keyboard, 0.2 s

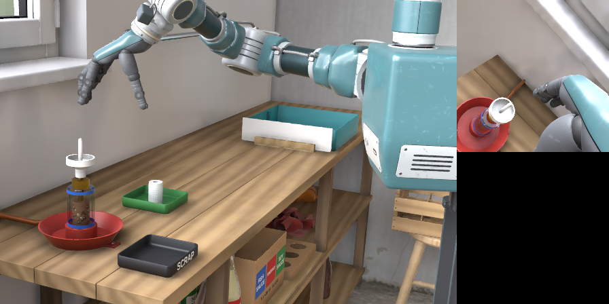R -208 224 1242, -1 100 0, -98 -1 18, 96, tips 15 -12 123, 21 106 124, 4 106 125, -13 107 122, -28 104 102. Base. Camera 502, 1 25 97, 100 -4 0

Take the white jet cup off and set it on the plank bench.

> a4 f2 B 26 1 0.0
